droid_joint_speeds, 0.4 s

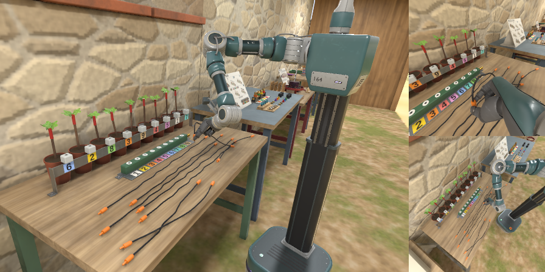R joints 94 46 -141 108 -116 95 44, 419 -380 149, 41 -47 -78, -76 -65 1, 1, tips 14 37 125, 16 59 126, 6 45 63, -10 43 56, -22 42 51. Torso joints 827. Base. Camera 1140 342 558, -68 -63 -37, -70 72 6

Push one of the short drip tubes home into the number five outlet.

[-0.17, 0.28, 0.09, -0.38, -0.30, -0.20, -0.41, 1.00, 0.003, 0.004, -0.002, 0.000, -0.003, 0.000, 0.000, 0.000, 0.000, 0.000, 0.000, 0.000, 0.000, 0.000, 0.000, -0.003, 0.000, 0.000, 0.000]
